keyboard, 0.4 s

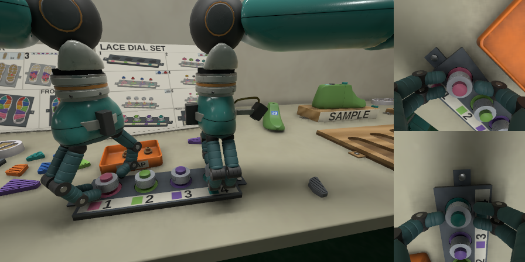R 30 189 255, 1 100 0, 17 0 -98, 37, tips 0 -28 129, 12 26 131, -12 26 131. L -146 189 224, 1 100 0, 52 -1 85, 36, tips 0 28 129, 12 -26 131, -12 -26 131. Base. Head -15 22. Camera 1055, 0 37 93, 100 0 0

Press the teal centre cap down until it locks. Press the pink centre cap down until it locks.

R> d4 r23 s19 index 0 1 0 middle 0 1 0 L> a11 r22 s17 z2 thumb 0 1 1 index 0 -1 0 middle 0 -1 0
